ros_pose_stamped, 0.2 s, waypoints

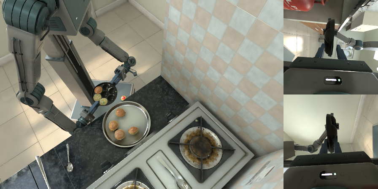R 116 -223 674, 44 89 9, 1 9 -100, 18. L 190 -66 682, -42 -91 -5, -2 -4 100, 38. Camera 517 -694 1728, -10 47 -87, 99 13 -4
right_pose: {position: {x: 0.1164, y: -0.2231, z: 0.6735}, orientation: {x: -0.656, y: 0.164, z: -0.157, w: 0.720}}
right_gripper: {position: 0.0179}
left_pose: {position: {x: 0.1898, y: -0.0664, z: 0.6824}, orientation: {x: 0.707, y: -0.155, z: -0.149, w: 0.674}}
left_gripper: {position: 0.0383}

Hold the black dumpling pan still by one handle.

right_pose: {position: {x: 0.1164, y: -0.2223, z: 0.6763}, orientation: {x: -0.645, y: 0.162, z: -0.158, w: 0.730}}
right_gripper: {position: 0.0000}
left_pose: {position: {x: 0.1842, y: -0.0770, z: 0.6815}, orientation: {x: 0.708, y: -0.155, z: -0.149, w: 0.673}}
